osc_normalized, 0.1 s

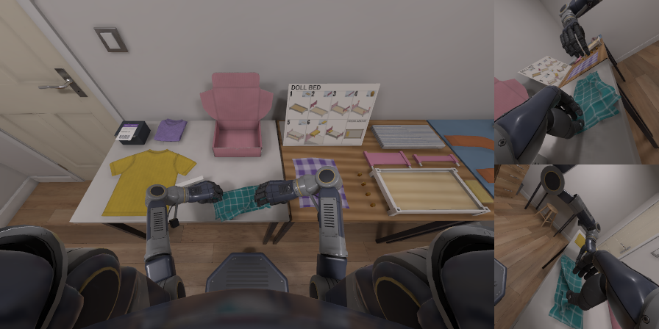R 337 -72 877, 8 33 -94, -12 94 32, 36, tips 15 22 124, 21 73 126, 4 74 125, -12 74 122, -28 76 109. L 385 127 799, 14 -39 -91, -30 86 -42, 5, tips 15 -37 124, 21 -57 125, 4 -57 125, -12 -58 122, -28 -59 110. Base. Head 0 56. Camera 103 0 1486, 56 0 -83, 0 -100 0

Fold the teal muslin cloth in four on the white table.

[0.024, -0.008, 0.003, -0.020, 0.007, -0.080, 0.31, 0.000, 0.000, 0.000, 0.000, 0.000, 0.000, 0.000, 0.000, 0.000, 0.000, -0.006, 0.000, 0.000, 0.000, 0.000, 0.000, 0.000, 0.000, 0.000, 0.000, 0.000, 0.71, 0.000, 0.000, 0.000, 0.000, 0.000, 0.000, 0.000, 0.000, 0.000, 0.000, 0.000, 0.000, 0.000, 0.000, 0.000, 0.000, 0.000, 0.000, 0.000, 0.000]
